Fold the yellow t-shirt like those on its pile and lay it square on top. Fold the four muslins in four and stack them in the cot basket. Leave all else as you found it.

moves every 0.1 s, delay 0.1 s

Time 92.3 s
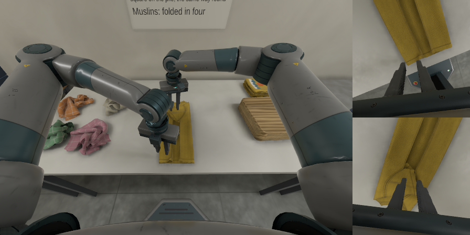C550 R498621373500600501402500479026e576542342 L485622310500600500596500472029e407542338 E500549

R522499492499515500503e519495496 L494499500500512500500
R521499491500515500500e521496495 L494499499500512500500
R521498492500515500500e520496495 L495499499500512500500
R520498491500516500500 L495500499500512500500
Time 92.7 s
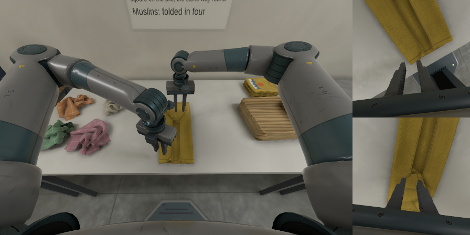C550 R505621371500600500400500495029e583541340 L483622310500600500592500460029e404542337 E500549

R518498490500516500500 L496499499500513500500
R517499490500516500500 L496500499500513500500
R516499489499515500500 L496499499501513500500
R514499489499515500500 L497499499501512500500
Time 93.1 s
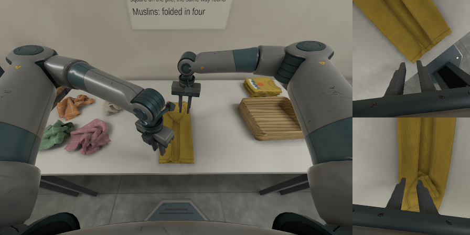C550 R512621368499600501401499516029e590540339 L482622311500600499583499445029e402542336 E500549

R512499489499515500500 L498499499500512500500
R510499489500515500500 L498499499500512501500
R510499489500516500500 L498500499500513500500
R508499488500516500500 L498500499500513500500e499497498
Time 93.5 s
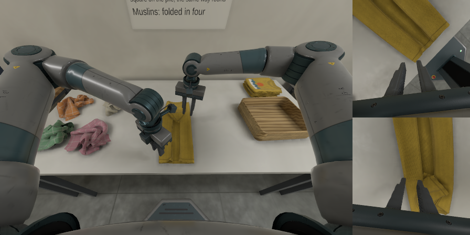C550 R516621364499600500406499534029e595540337 L481622311500600500574500433029e401542336 E500549

R506499487499516501500 L499500499500513500503
R504499486499516501500 L500499499501513500500
R504499486499517501500e508498497 L500499499501513499500
R504499484499517501500e507496497 L501500498501513499500
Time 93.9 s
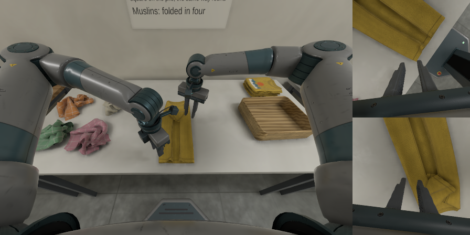C550 R518620360498600500414499551029e599539336 L480622311500600500563500422032e401540336 E500549

R504500484499516501500 L501501498500513499500
R503500487499511501500 L501501498500509499500
hold
R500499497 L500500499
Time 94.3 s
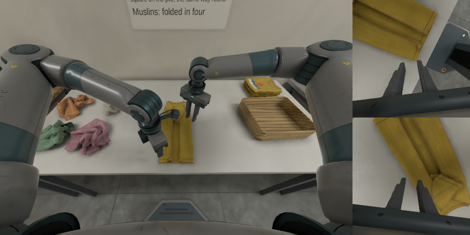C550 R519621356497600499424498565029e601538334 L481623310502600500552499414032e401541336 E500549

hold
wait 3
R499499499 L499499499
hold
hold
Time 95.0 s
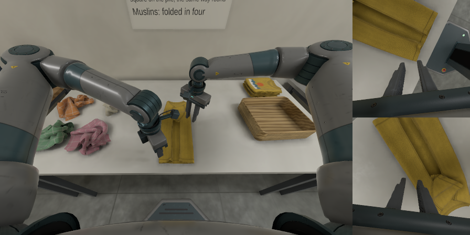C550 R519621355497600499425499566029e602538334 L481623310502600500551499414032e400541335 E500549

hold
hold
R501500493500506501500 L501500499501505499500
R502500487499511501503 L501502498501510499500
R503500480499515502500 L502503497501514498500
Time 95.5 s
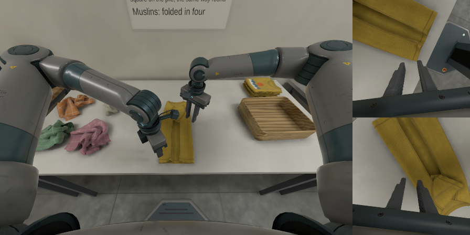C550 R519621355497600499425499567029e602538334 L481623310502600500551499414032e400541335 E500549

R504499478499516502500 L502504496500514498500
R504500477499517502500 L502504496500514498500
R503500477499517501500 L502505497501514499500
R502501476499517501500 L503505497501514499500
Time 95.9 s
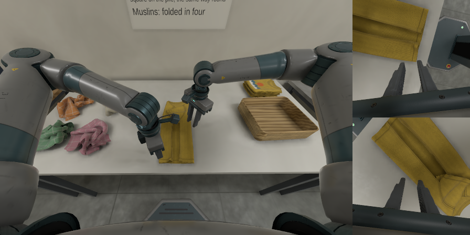C550 R520621348494600498439498579032e606539333 L481624310504600500536499407032e399543335 E500549

R502501475499517502500 L503505497501514498503
R502501475498517502500 L502505497501514498500
R502500475498517502500 L501505497501514498500
R502500475498516501500e506499497 L501505497501513499500
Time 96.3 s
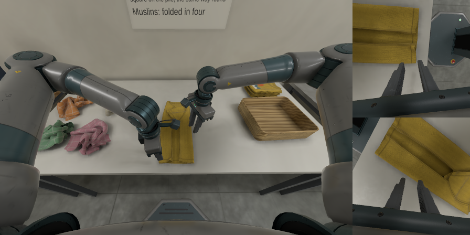C550 R521622339492600499459498591032e609539331 L482627309507600501517499402035e399545335 E500549

R502501475499516502500e506499496 L501505498500511499500
R501501475499516502500 L502504498500510499500
R501502476499516502500 L502504499500509498500
R501501477499515501500 L501504499501506499500
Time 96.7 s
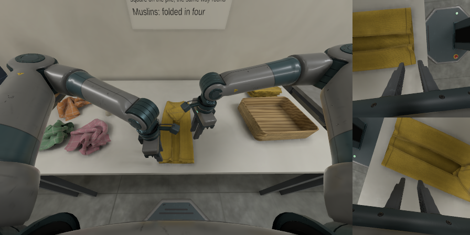C550 R522623331490599499478498597032e611539330 L482628308508600500504499400035e398547335 E500549

R500502477499514501500 L500504499
R500502478499514501500 L500504498
R499502477499512501500 L501504498
R497505471499509501500 L501506499
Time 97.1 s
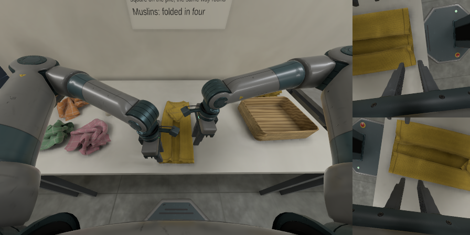C550 R522623324488599500495499600032e612540329 L483630308509600500500500400035e398548335 E500549

R494509465e489507507 L501507499
R492513464 L500508499
R491515469 L500508498
R492516478 L500507499
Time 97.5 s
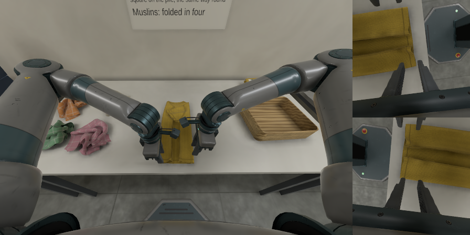C550 R520627313488599500501500600032e609542331 L483633308508600500500500400035e399551336 E500549

R494517486 L500506499
R496516491 L500504499
R497514494 L500503499
R498511496 L500502499
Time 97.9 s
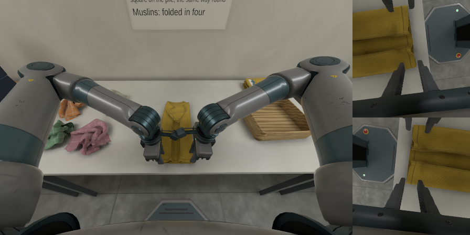C550 R518633308488599500501500600032e605548334 L483635308509600500500500400035e399553336 E500549

R499507498
R500504499
L500500499
hold
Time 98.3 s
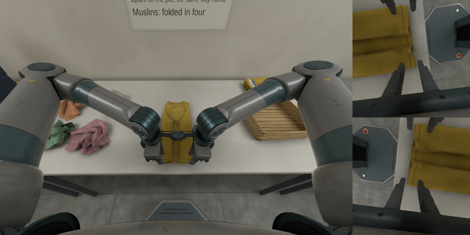C550 R517636308488599500501500600032e604551334 L483636308509600500500500400035e399553336 E500549

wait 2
R499502499 L500503499
R499506499 L500506499
R500511499 L501511499
R500514499e500510500 L501514500
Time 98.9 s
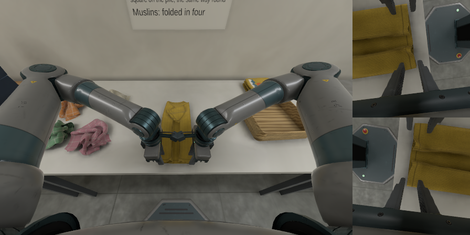C550 R517637308488599500501500600032e604552334 L483637308509600500500500400035e399554336 E500549

R500514500e500508500 L501515500
R500513500 L501513499
R500509500 L501509499
R500506499 L501506499
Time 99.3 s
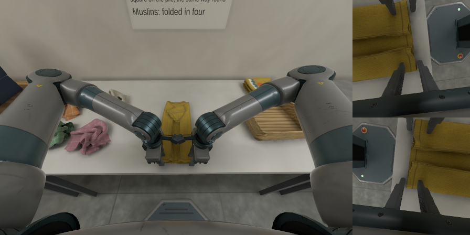C550 R517642308488599500501500600032e603555334 L483642308509600500500500400035e400558335 E500549

R500503499
R500503499500500500497 L500502500500501500495
R500503500
R501503500499500500495 L500502501499500500492
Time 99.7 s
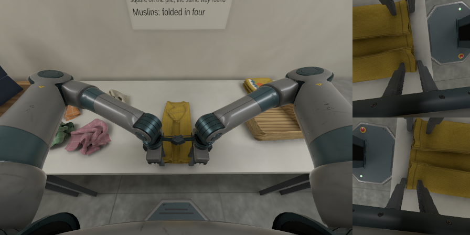C550 R517642309488599501501499600029e603556335 L484643309508600501499501400030e400559336 E500549

R501503501 L500502501
R501502501499500500494 L500502502499500500493
R500503502 L500502502
R500503501499500500495 L500502502500500500496
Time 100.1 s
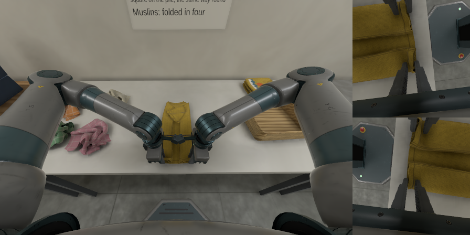C550 R517642309487599501501499600019e604556335 L484643309508600500499500400018e400559336 E500549

R500503502 L500502502
R500503502499500500496 L500502502500500500495
L500502502
R500503502500500500497 L499502502499500500497
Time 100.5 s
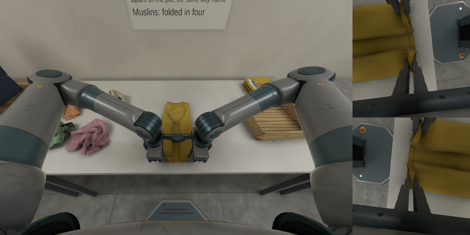C550 R517642310488599500500500600010e604556335 L484643310508600500499501400009e399559336 E500549

R501503503500500500500 L499502503
hold
R500503502 L500502502
hold
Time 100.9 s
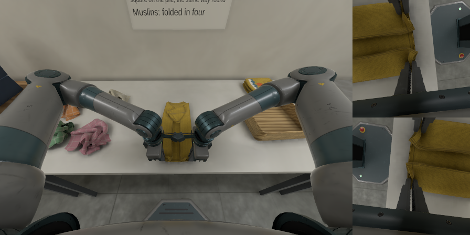C550 R517642311487599500500500600005e604556335 L484643311509600500499500400005e399559336 E500549

R500503501
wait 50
R500500500 L500499500
R500497499 L500496499
R500493500 L500492499
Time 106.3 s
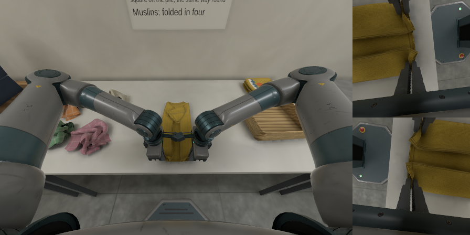C550 R517642311488599500501500600005e604555334 L484643312509600500499500400005e399558336 E500549

R501488499 L500488499
R501483500 L500483500
R500479501 L500479501
R500475504 L500475503
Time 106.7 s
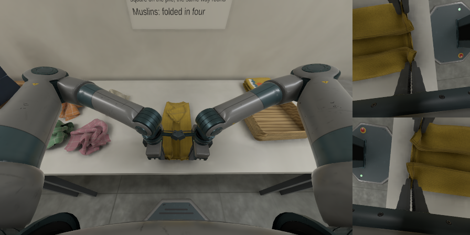C550 R517639311487599500501500600005e605553334 L484639311508600500499500400004e399556335 E500549

R500472506e504476497 L500472506
R500469509e505471496 L500468510e495472498
R500466513 L500466513e495470496
R500464518 L500464517
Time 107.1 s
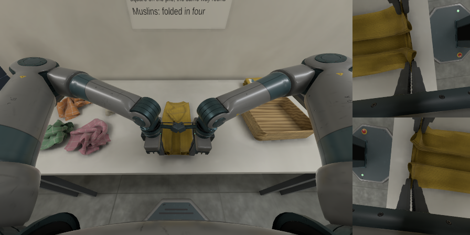C550 R518629313487599500500500600005e606545333 L484630313509600500499500400004e397548335 E500549

R501466521 L500466520
R500467524 L500467524
R500469527 L500469527
R500471530 L500471530
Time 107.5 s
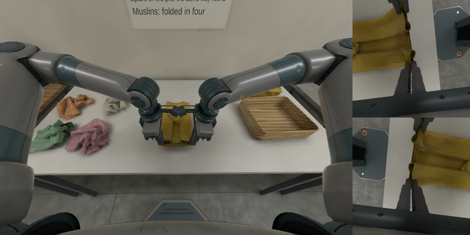C550 R518618320487599500500500600005e608535331 L484618320509600500499500400004e395538333 E500549

R501473532 L501473532
R501475534e501489497 L501475535
R500478536e501490498 L500478537
R500481539e497492500 L500481539
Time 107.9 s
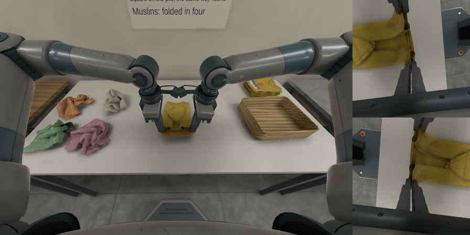C550 R518609330487599500500500600005e610531329 L484609330509600499499499400004e394533331 E500549

R500484541 L500484540
R500486542 L500486541
R501489542 L501489543
R501492543 L501492543e509499504
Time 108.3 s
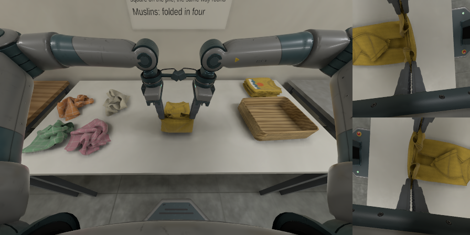C550 R518603343487599500500500600005e609529329 L484603343509600499499499400004e395531331 E500549

R501495544 L501495544
R501498544 L500498544
R501501543 L500501544
R500505543e484507509 L500504543
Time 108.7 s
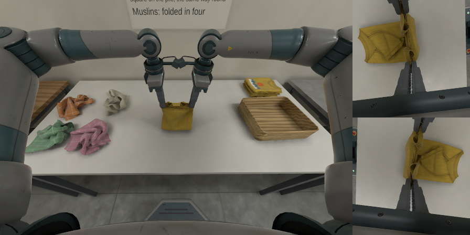C550 R518601360487599499500501600005e606530331 L484601361509600499499499400004e398531333 E500549

R500508542e483507509 L500507542
R500511541 L500511541
R501513540 L500514540
R501516538 L500516538
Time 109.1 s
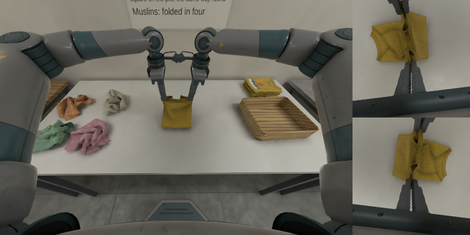C550 R518603375487599499500501600005e601532333 L484603375509600499499499400004e404535336 E500549

R501519536 L501519536e520514508
R500522534 L501521534e521515508
R500523531 L501523531e519515506
R500524527 L500524527
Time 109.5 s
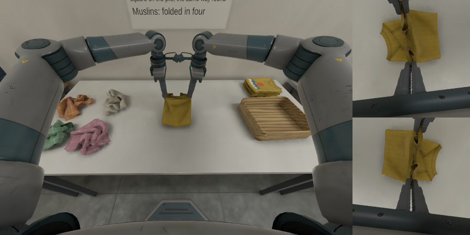C550 R518610388487599499500501600005e594537337 L485610389509600499499499400004e410539338 E500549

R500523523 L500523523
R500522519 L500522519
R501520515 L500520515
R501518511 L499518511
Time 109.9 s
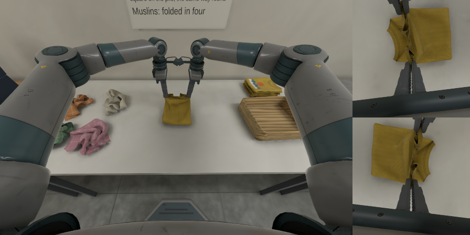C550 R518618397487599499500501600005e589543339 L485618397509600499499499400004e416544340 E500549

R500515508 L500516508
R500512506 L500512506
R500510504 L500509505
R500507503 L500507503
